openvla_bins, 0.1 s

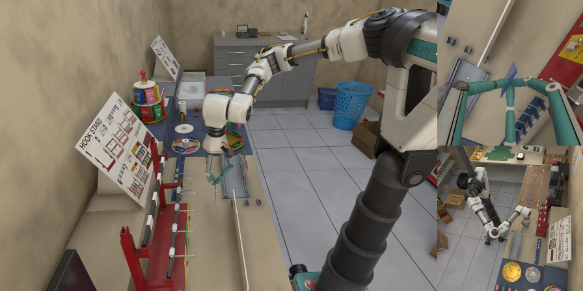R -15 129 923, -3 84 55, -100 0 -6, 0, tips 0 -8 199, 5 3 199, -4 3 199. Base. Camera 760, 0 -83 -55

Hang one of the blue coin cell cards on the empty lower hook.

120 132 121 128 129 127 4 128 128 128 128 128 128 128 128 128 128 128 128
